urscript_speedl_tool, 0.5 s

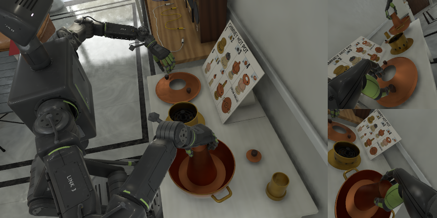R 7 702 456, -1 100 -1, 73 2 68, 48, tips 16 16 124, 22 78 126, 4 80 126, -13 71 121, -27 74 109. L -115 817 1030, 21 95 -24, -64 32 70, 35, tips 15 -22 125, 21 -72 126, 4 -72 125, -12 -73 122, -28 -75 109. Base. Camera 1623, -11 73 67, 99 15 0

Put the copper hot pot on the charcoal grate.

speedl(in_tool([0.146, 0.099, -0.122, 0.00, 0.00, 0.24]), a=5) # right
rq_move(168) # right
set_thumb([0.000, 0.000, 0.000]) # right
set_index([0.000, 0.000, 0.000]) # right
set_middle([0.000, 0.000, 0.000]) # right
set_ring([0.000, 0.000, 0.000]) # right
set_little([0.000, 0.000, 0.000]) # right
speedl(in_tool([0.000, 0.001, 0.000, 0.00, 0.00, 0.00]), a=5) # left
rq_move(160) # left
set_thumb([0.000, 0.000, 0.000]) # left
set_index([0.000, 0.000, 0.000]) # left
set_middle([0.000, 0.000, 0.000]) # left
set_ring([0.000, 0.000, 0.000]) # left
set_little([0.000, 0.000, 0.000]) # left
set_base([0.000, 0.000, 0.000])
